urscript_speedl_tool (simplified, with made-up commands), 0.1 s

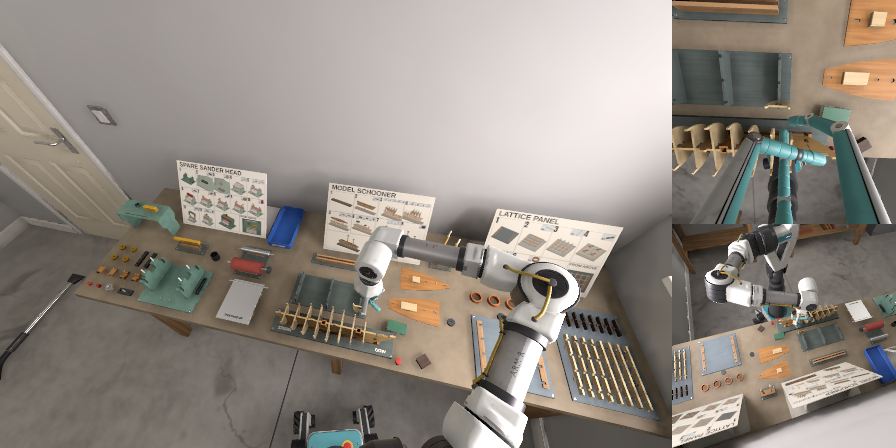R 92 892 366, 0 100 3, 76 2 -65, 40, tips 0 53 154, 11 7 199, -11 6 200. Camera 1030, 0 78 62, 100 0 0

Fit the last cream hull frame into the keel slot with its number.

speedl(in_tool([0.016, -0.017, 0.045, -0.10, -0.04, -0.62]), a=5)
rq_move(197)
set_thumb([0.000, 0.000, 0.000])
set_index([0.000, 0.000, 0.000])
set_middle([0.000, 0.000, 0.000])
